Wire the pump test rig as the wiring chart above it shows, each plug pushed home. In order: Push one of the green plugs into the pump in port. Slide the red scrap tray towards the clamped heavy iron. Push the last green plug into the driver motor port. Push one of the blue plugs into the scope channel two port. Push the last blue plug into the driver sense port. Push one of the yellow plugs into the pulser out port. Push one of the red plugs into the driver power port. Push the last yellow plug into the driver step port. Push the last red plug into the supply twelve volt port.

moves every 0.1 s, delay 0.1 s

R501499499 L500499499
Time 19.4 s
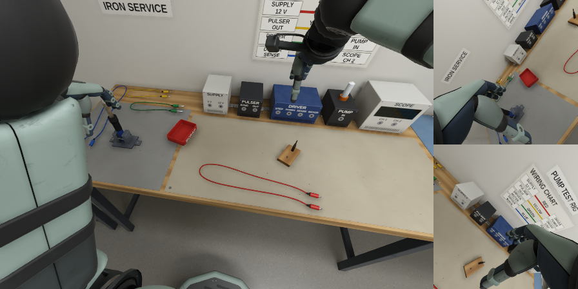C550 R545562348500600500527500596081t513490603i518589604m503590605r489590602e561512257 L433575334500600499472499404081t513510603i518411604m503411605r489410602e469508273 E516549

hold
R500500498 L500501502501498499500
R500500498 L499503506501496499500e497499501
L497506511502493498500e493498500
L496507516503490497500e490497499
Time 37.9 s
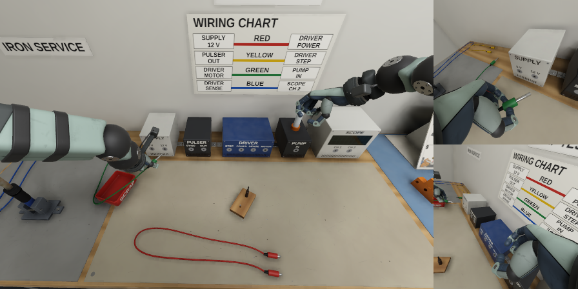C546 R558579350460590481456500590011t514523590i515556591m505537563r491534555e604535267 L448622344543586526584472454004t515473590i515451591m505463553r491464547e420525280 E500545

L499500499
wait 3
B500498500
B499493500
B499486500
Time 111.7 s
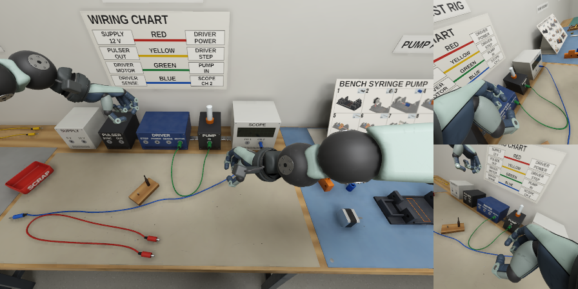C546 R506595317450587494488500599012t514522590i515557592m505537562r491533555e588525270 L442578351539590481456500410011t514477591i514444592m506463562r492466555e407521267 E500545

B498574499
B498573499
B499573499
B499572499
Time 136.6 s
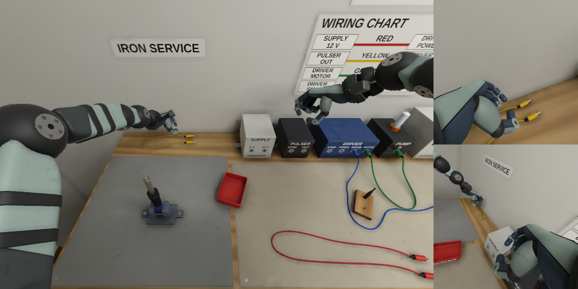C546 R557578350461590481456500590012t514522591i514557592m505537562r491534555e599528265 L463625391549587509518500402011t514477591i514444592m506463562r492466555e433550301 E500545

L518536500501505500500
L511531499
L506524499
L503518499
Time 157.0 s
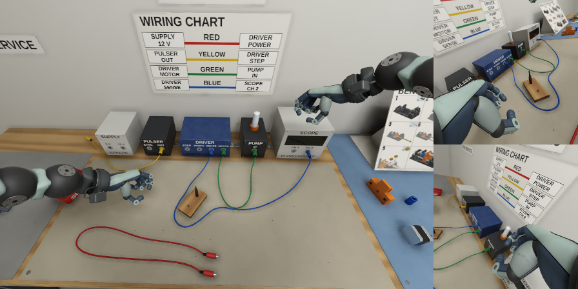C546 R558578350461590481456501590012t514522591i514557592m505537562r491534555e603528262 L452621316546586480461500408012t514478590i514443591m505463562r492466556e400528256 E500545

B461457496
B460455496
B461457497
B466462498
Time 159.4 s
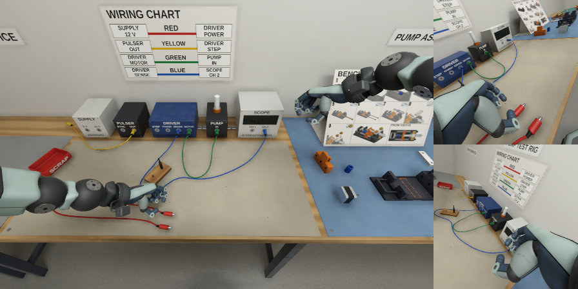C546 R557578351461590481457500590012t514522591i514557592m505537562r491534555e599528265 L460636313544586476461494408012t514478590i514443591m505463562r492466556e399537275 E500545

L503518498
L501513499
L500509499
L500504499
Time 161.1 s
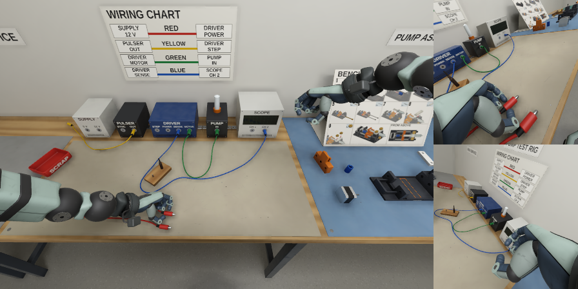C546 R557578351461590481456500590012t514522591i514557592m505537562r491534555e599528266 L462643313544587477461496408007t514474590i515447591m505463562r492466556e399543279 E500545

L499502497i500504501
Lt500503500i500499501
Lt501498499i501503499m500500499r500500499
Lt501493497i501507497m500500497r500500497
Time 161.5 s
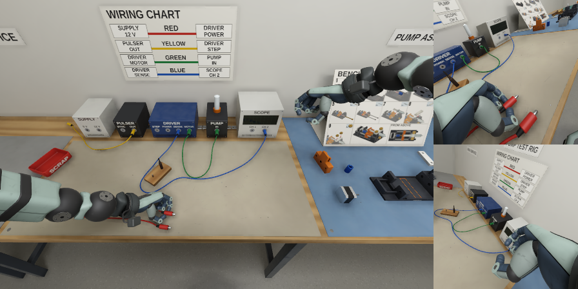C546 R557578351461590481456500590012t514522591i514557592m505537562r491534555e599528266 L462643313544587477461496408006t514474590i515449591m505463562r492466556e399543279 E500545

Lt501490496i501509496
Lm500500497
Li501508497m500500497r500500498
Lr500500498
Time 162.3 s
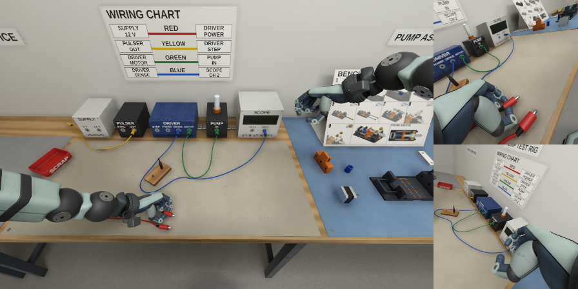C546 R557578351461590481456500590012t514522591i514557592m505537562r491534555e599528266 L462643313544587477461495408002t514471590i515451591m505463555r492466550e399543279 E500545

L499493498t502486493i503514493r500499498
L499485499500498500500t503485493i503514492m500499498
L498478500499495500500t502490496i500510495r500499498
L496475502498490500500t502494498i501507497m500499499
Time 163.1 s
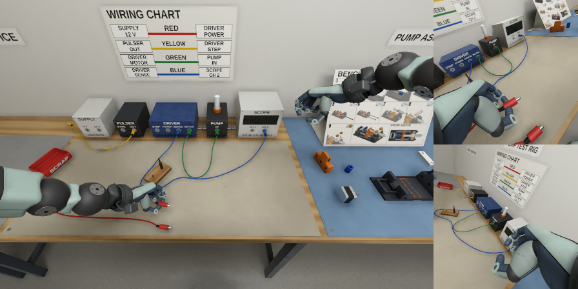C546 R557578351461590481456500590012t514522591i514557592m505537562r491534555e599528266 L459630316548586484484491402002t514471590i515451592m505462553r492464547e402529269 E500545

L488488511497481500500
L487490511497481500500
L487491511497481500500
L487492512497480499500
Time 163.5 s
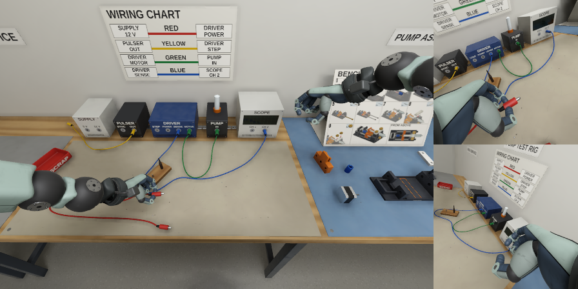C546 R557578351461590481456500590012t514522591i514557592m505537562r491534555e599528266 L454626321551586494512486402002t514472590i515451592m505462553r492464547e407524267 E500545

L486493513497480499500
L485494514497480499500
L485494514497480499500
L485495514497481499500
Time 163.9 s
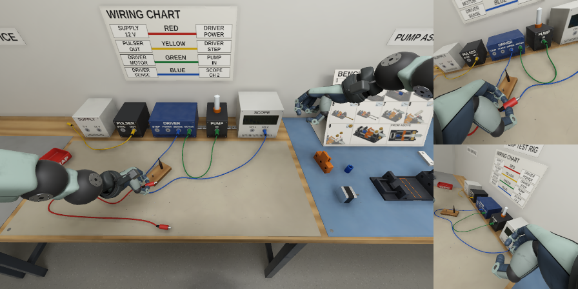C546 R557578351461590481456500590012t514522591i514557592m505537562r491534555e599528266 L448623327552585505540481410002t514472590i515451592m505462553r492464547e413520267 E500545

L484496515497481498500
L483496516497480498500
L481497517498480498500
L480497519498481498500
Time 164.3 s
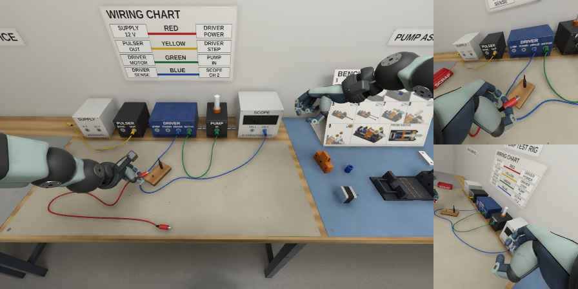C546 R557578351461590481457500590012t514522591i514557592m505537562r491534555e599528266 L441622335551585516563476426002t514472590i515451592m505462553r492464547e419518269 E500545

L478497521498481497500
L477498522499485498500
L477499521499491499500
L483500515
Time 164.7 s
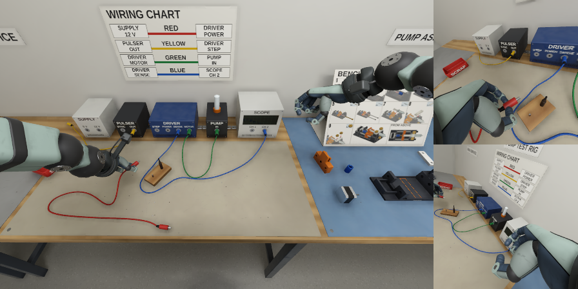C546 R557578351461590481457500590012t514522591i514557592m505537562r491534555e599528265 L432621344548584526578473443002t514472590i515451592m505462553r492464547e420520273 E500545

L491499507500499500500
hold
hold
hold
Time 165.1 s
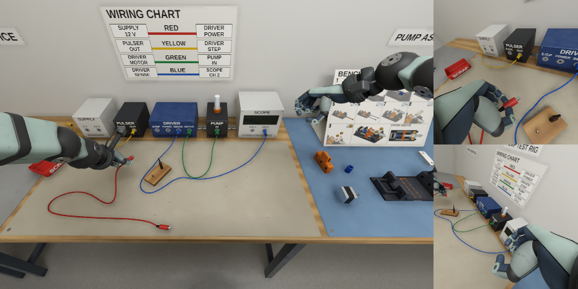C546 R557578350461590481456500590012t514522591i514557592m505537562r491534555e599528265 L428621347548584526579472445002t514472590i515451592m505462553r492464547e420521274 E500545

hold
hold
L500500499
L501500499
hold
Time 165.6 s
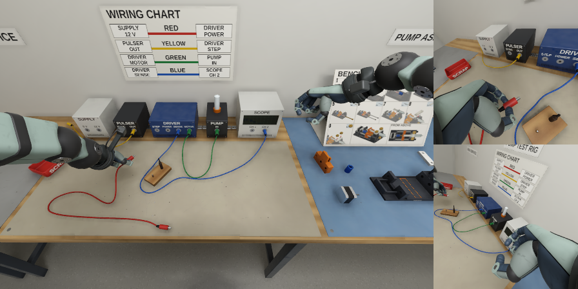C546 R557578351461590481456500590012t514522591i514557592m505537562r491534555e599528265 L429621347548584526579472445002t514472590i515451592m505462553r492464547e420521274 E500545

hold
hold
B501500500
B509499501
B521498501
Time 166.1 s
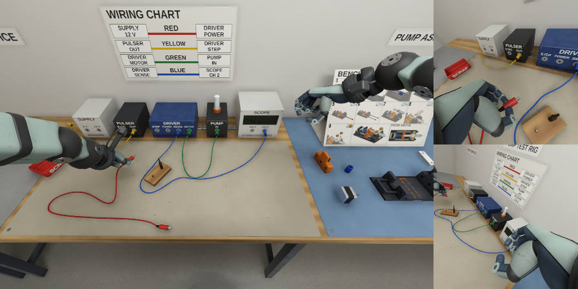C546 R557578351461590481457500590012t514522591i514557592m505537562r491534555e599528267 L429621348548584527579472445002t514472590i515451592m505462553r492464547e420521275 E500545

B533498502
B540497502
B541497503
B536497502
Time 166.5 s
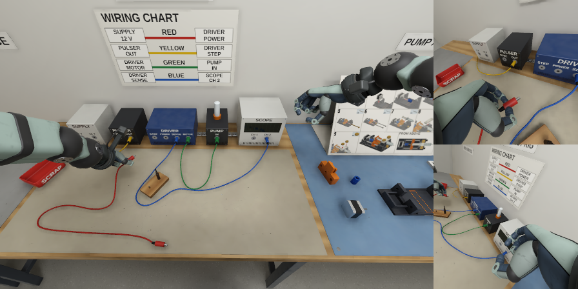C546 R557578351461590481457500590012t514522591i514557592m505537562r491534555e599528265 L429622347548584526579472445002t514472590i515451592m505462553r492464547e420521274 E500545

B525498502
hold
hold
hold
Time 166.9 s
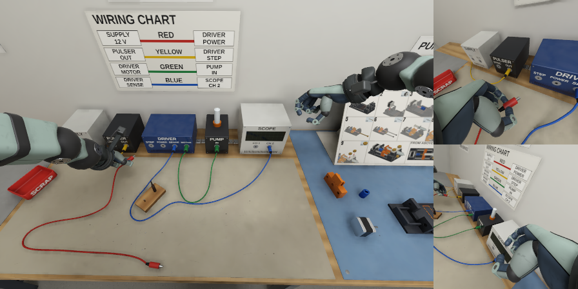C546 R557578349461590481456500590012t514522591i514557592m505537562r491534555e599528263 L429621346548584526579472445002t514472590i515451592m505462553r492464547e419520272 E500545

L499499499
hold
hold
hold
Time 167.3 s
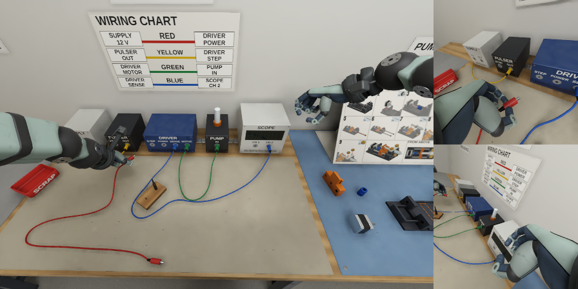C546 R557578351461590481457500590012t514522591i514557592m505537562r491534555e599528265 L429621347548584526579472445002t514472590i515451592m505462553r492464547e420521274 E500545

hold
hold
hold
hold
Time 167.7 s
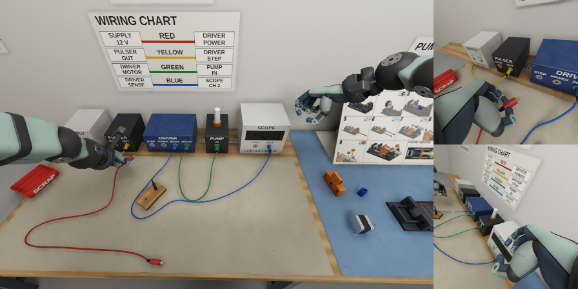C546 R557578351461590481457500590012t514522591i514557592m505537562r491534555e599528266 L429621347548584526579472445002t514472590i515451592m505462553r492464547e420521274 E500545

L509501506500498499500
L519503512499494498500
L527505516499490497500
L530507517498486497500
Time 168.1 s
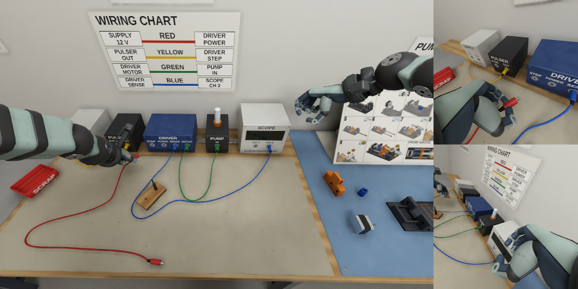C546 R557578351461590481456500590012t514522591i514557592m505537562r491534555e599528265 L435622352548583529582470451002t514472590i515451592m505462553r492464547e426522279 E500545

L528511517498484496500
L523515516499484495500
L517519517499486496500
L511520518500490497500
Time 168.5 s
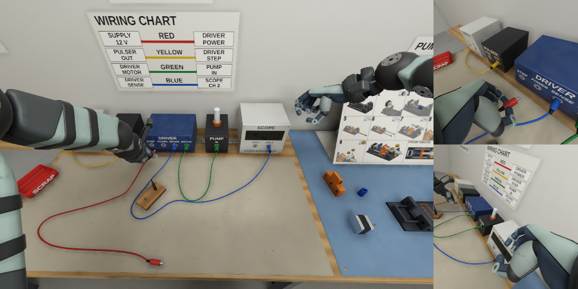C546 R557578350461590481457500590012t514522591i514557592m505537562r491534555e599528265 L445628359545581538589464471002t514472590i515451592m505462553r492464547e436528288 E500545

L505518515500495498500
L502514510
L500507505
hold
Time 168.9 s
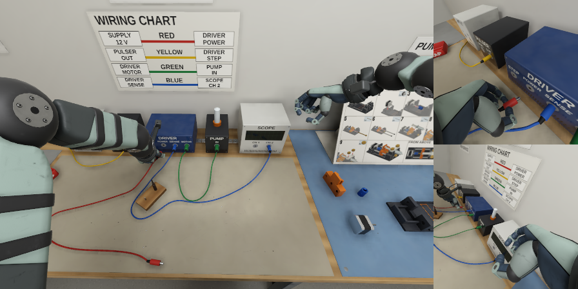C546 R557578350461590481456500590012t514522591i514557592m505537562r491534555e599528265 L447635364545580539589462475002t514472590i515451592m505462553r492464547e438534293 E500545

hold
hold
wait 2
L498499499
hold
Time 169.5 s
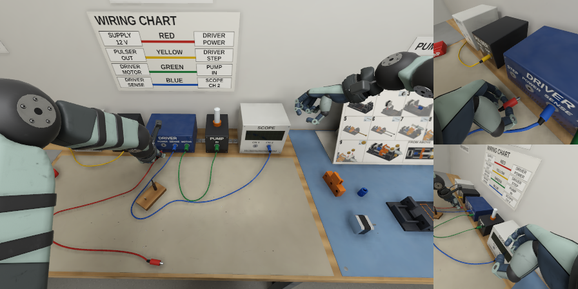C546 R557578350461590481456500590012t514522591i514557592m505537562r491534555e599528265 L447635365545580539589462475002t514472590i515451592m505462553r492464547e438534293 E500545

hold
hold
L500499504
L500498508
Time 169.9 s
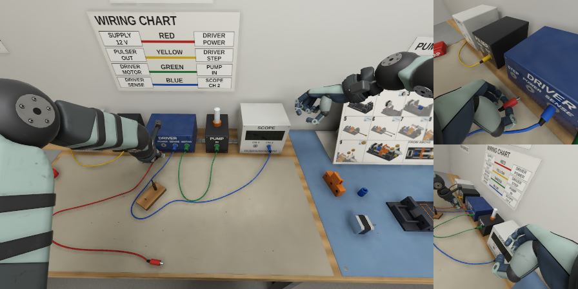C546 R557578350461590481456500590012t514522591i514557592m505537562r491534555e599528265 L447634365545580540589462475002t514472590i515451592m505462553r492464547e438535294 E500545

L500498510t500493497
L500498510
L500498508
L500499505t502493497
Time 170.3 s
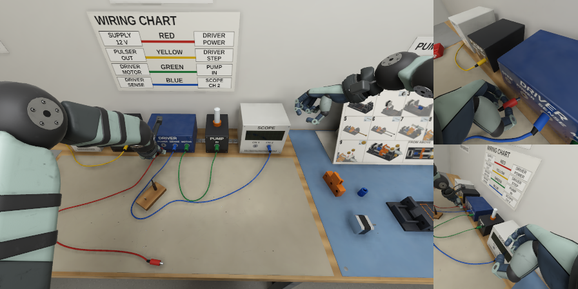C546 R557578350461590481457500590012t514522591i514557592m505537562r491534555e599528265 L447634370545580539589462475002t513471590i515451592m505462553r492464547e439536295 E500545

L500499503
L499499502
L499499503
L499499503
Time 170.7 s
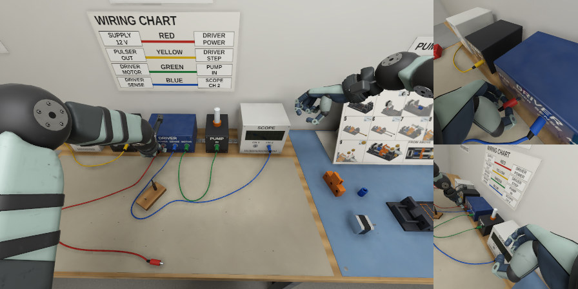C546 R557578350461590481456500590012t514522591i514557592m505537562r491534555e599528265 L447634371545580539589462475002t513471590i515451592m505462553r492464547e439537295 E500545

hold
Lt503492497i502508496
Lt503490496i502510495
Lt503489495i503511493
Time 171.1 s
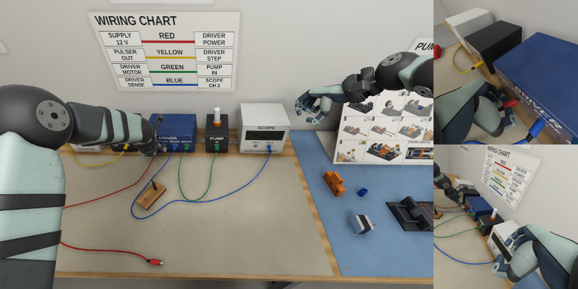C546 R557578350461590481457500590012t514522591i514557592m505537562r491534555e599528265 L447634372545580539589462475002t513471590i516451592m505462553r492464547e440538296 E500545

L500500500500499500500t503486493i502513491
L501499500499493500500t503485492i503515491
L502499500497487501500t503484492i503515491
L504499500496484501500
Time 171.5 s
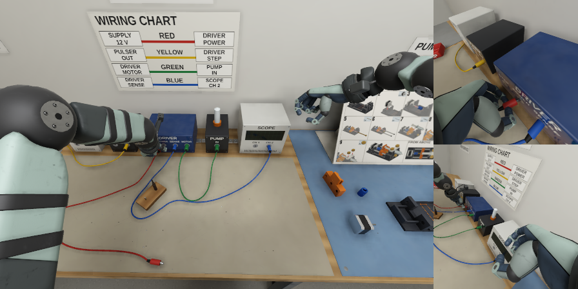C546 R557578350461590481456500590012t514522591i514557592m505537562r491534555e599528265 L447634372541581542591463484002t513471590i516452592m505462553r492464547e442538296 E500545

L504499500496484500500
L504498500496483500500
L504498501496482501500
L503498501497488501500
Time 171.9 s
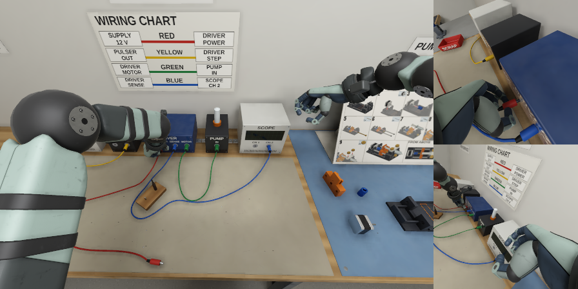C546 R557578351461590481457500590012t514522591i514557592m505537562r491534555e599528265 L449634372529584545593463509001t512471590i516452592m505462553r492464547e449542298 E500545

hold
hold
hold
L500499501500497500500t506477485i505521483
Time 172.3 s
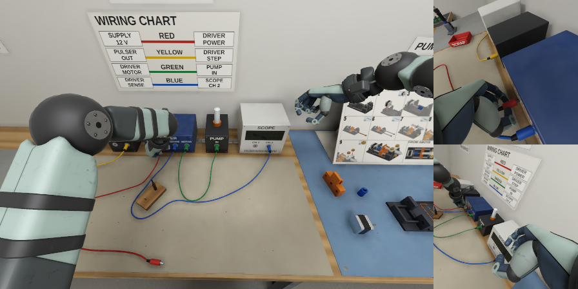C546 R557578351461590481456500590012t514522591i514557592m505537562r491534555e599528265 L449633372527585545592464513001t512471590i516452592m505462553r492464547e450542299 E500545

L500499502499494500500t507473480i506525478
L501499505499493500500t507473479i506525477
L500499507499494500500t508473479
L500498508499495500500t508473479i507526477
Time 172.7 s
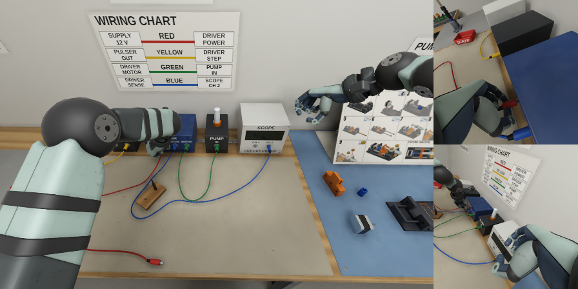C546 R557578351461590481457500590012t514522591i514557592m505537562r491534555e598528266 L449634373523586545591464522000t510469589i515451592m505462553r492464547e453545300 E500545

L500497509500495500500
L500498510500495500500
L500498511500496499500
L501497510500497500500
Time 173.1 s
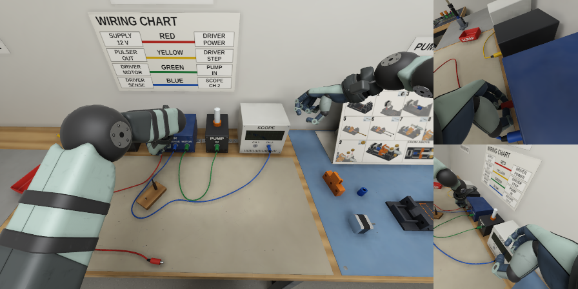C546 R557578351461590481457500590012t514522591i514557592m505537562r491534555e599528266 L449634375520587545589465529000t508468589i515451592m505462553r492464547e456549302 E500545

L501496509
L501496507
L501497506
L500497504502503500500
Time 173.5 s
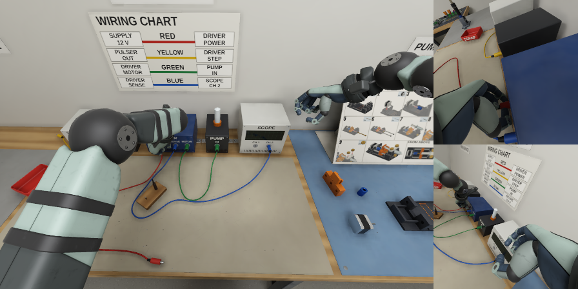C546 R557578351461590481456500590012t514522591i514557592m505537562r491534555e599528266 L449634376519587545589465531000t507467588i515451592m505462553r492464547e457550302 E500545

L500497502502504499500
hold
L501497502501502500500
hold
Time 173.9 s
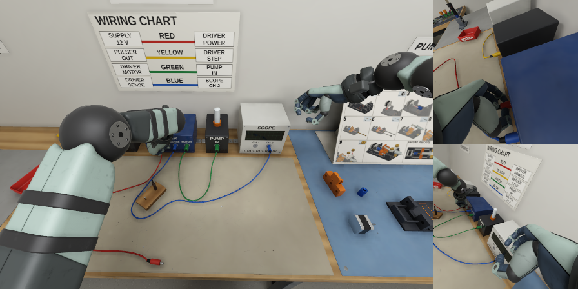C546 R557578351461590481456500590012t514522591i514557592m505537562r491534555e599528266 L449634375521587546589464527000t507467589i515451592m505462553r492464547e455548301 E500545

hold
R498500499 Li507527477
R495500500500501500500 L501496502t510481487i505521484m500501502r500501501
R493500500500502500500 L500492500t507496498i501507495m500502506r500502505
R493501500500502500500 L498486497t505508501i499494499m500501506
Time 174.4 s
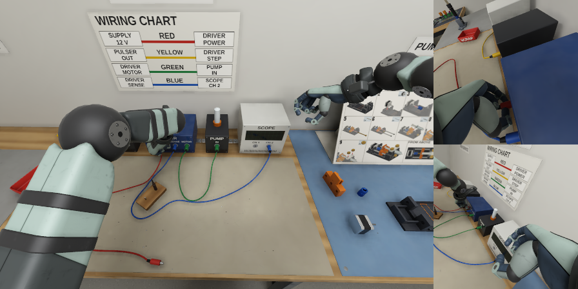C546 R556578351461590481457500590012t514522591i514557592m505537562r491534555e598528266 L449634375521587545590465527000t508468589i515451592m505462554r492464548e455547301 E500545

R491501500500502500500 L497481493501504500500t505510502i499493500m500501507r500501505
R489501499500503500500 L498480489500507501500t504510502i499494499m500500505r500500505
R487502500500504500500 L497483487500512502500t502505501i500497501
R485502501500505500500 L497485488500516503500t501501500i500499500r500500502
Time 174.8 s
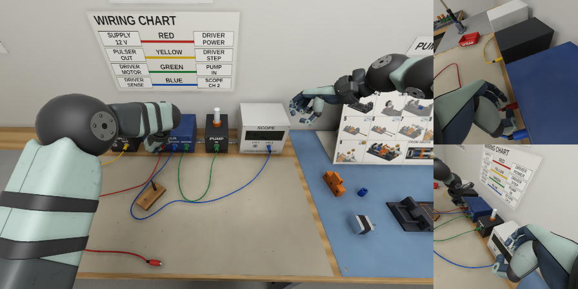C546 R552579351460590483461500592012t514522591i514557592m505537562r491534555e597527266 L448627372523586545592465520011t514478591i514443591m505464562r492466555e451539296 E500545

R482504502500506501500 L496486488500519503500
R481505502500508501500 L497486489500519503500
R481506502500508500500 L497485490500519503500
R482505501500508500500 L498485491501519503500
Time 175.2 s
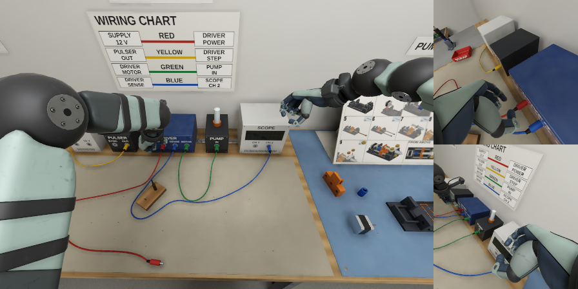C546 R545581352457589486470500595012t514522591i514557592m505537562r491534555e595526267 L448621367530588537595469495012t514478591i514443592m505464563r492466556e447530290 E500545

R483505501500509501500 L497485492501519503500
R484506501500509501500 L497485492501518503500
R484506502501508500500 L497484492501518503500
R485506502501508500500 L497485493502519503500
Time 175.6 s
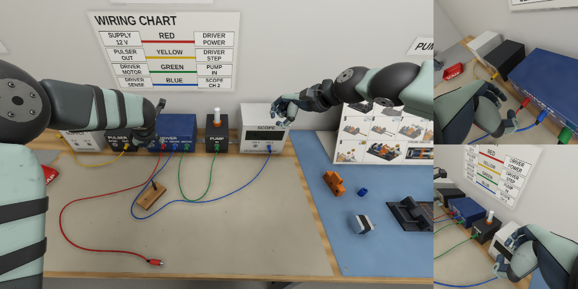C546 R538584354455589491482500598012t514522591i514557592m505537562r491534555e592524269 L447615364536589529591474469012t514478591i514443592m505464563r492466556e443523284 E500545

R486505501500509501500 L497485493502519502500
R486505501500509501500 L497485493502518502500
R486506501500508501500 L498484493502518502500
R487506501500508500500 L497485493502519502500
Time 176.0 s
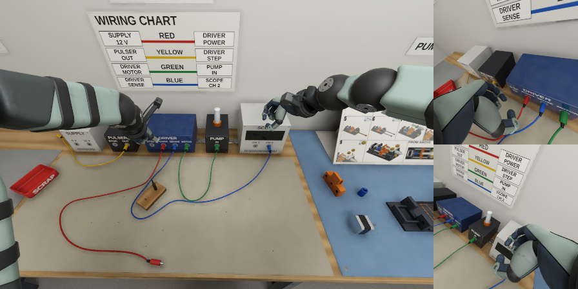C546 R533586355454589497494500600012t514522591i514557592m505537562r491534555e588523271 L446609361540589522580478444012t514478591i514443592m505464563r492466556e437518278 E500545

R487507500500509500500 L497485494502519502500
R487506500501509501500 L497485494503519502500
R488507500501508501500 L498484494503519502500
R488507501500508501500 L498484493503519501500
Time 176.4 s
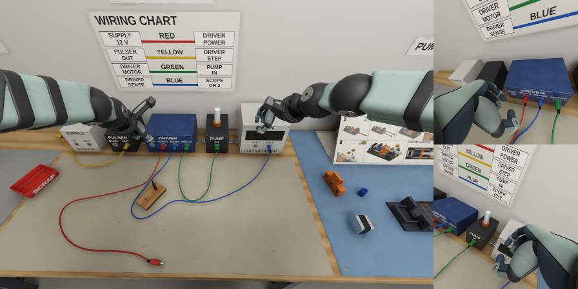C546 R527590356453588504507500600012t514522591i514557592m505537562r491534555e584522273 L445602359542590513562482423012t514478591i514443592m505464563r492466556e430516272 E500545

R488507501500509501500 L498485494503518501500
R488507501500509500500 L497486494503518501500
R488508501500508500500 L497485494503519501500
R488508501501508500500 L498485494503519501500
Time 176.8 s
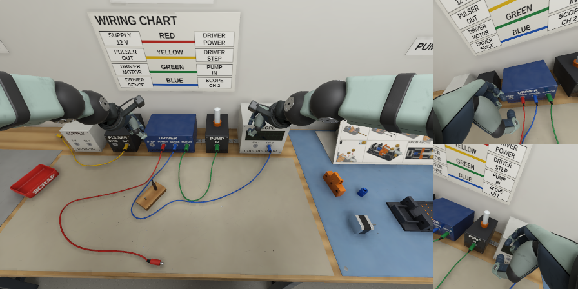C546 R522593357453588509519500598012t514522591i514557592m505537562r491534555e577521276 L445597356543590506540487409012t514478591i514443592m505464563r492466556e424515267 E500545

R488508501501509501500 L498485495503519501500
R488509501500509501500 L499485495503519500500
R488510501500508501500 L498485495503519500500
R487510501501508500500 L498485495503519500500
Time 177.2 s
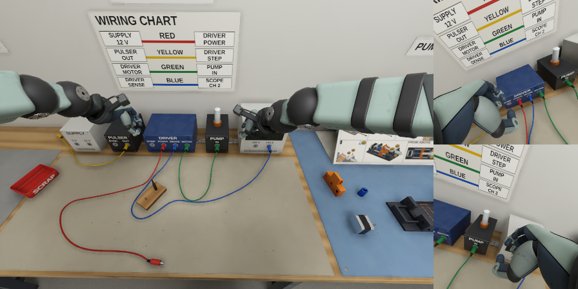C546 R517597358454587515531500595012t514522591i514557592m505537562r491534555e569521279 L444590354543590498513491401012t514478591i514443592m505464563r492466556e418516264 E500545

R487511501501508500500 L499486494503518500500
R487511501501508501500 L499486494502518499500
R488511501500507501500 L499486495502519499500
R489511501500506501500 L499487496503519499500
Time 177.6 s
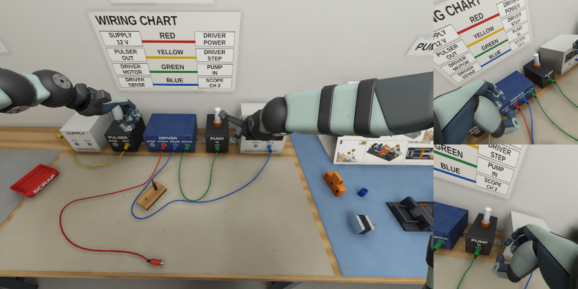C546 R512602359455587521542500591012t514522591i514557592m505537562r491534555e561523283 L443585352542590489486495401012t514478591i514443592m505464563r492466556e413518264 E500545

R491510500500504500500 L500488496503518499500
R493509500 L500488496502516499500
R494507500 L500490496501512499500
R496506500 L500492496501509499500
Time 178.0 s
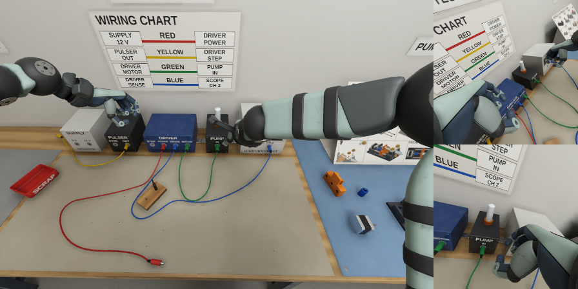C546 R508606360456587523546500589012t514522591i514557592m505537562r491534555e556525286 L442580351540590482462499408012t514478591i514443592m505464563r492466556e410521266 E500545

R498504499 L501494497
L501497498
hold
hold
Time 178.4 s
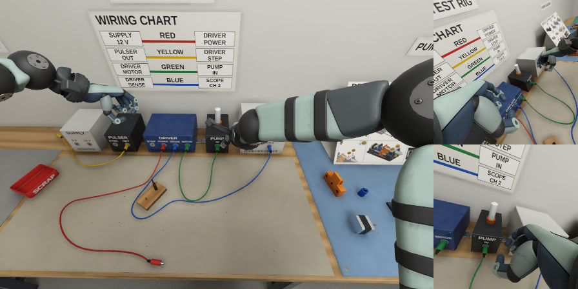C546 R506608360456587523546500589012t514522591i514557592m505537562r491534555e555525286 L442578350539590481456500410012t514478591i514443592m505464563r492466556e409522266 E500545

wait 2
R502499499 L502500499
L503499499
R502499499 L503499499
hold
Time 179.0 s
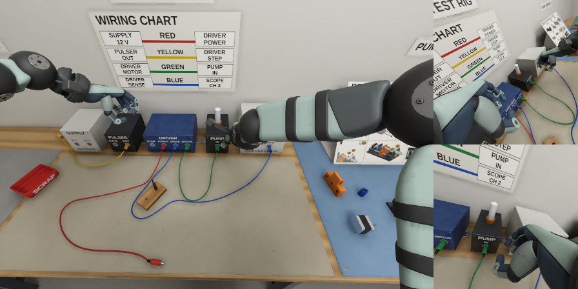C546 R507608360456587523546500589012t514522591i514557592m505537562r491534555e555525286 L443578350539590481456500410012t514478591i514443592m505464563r492466556e409522266 E500545

hold
hold
B500501500
B500505500
B500510500
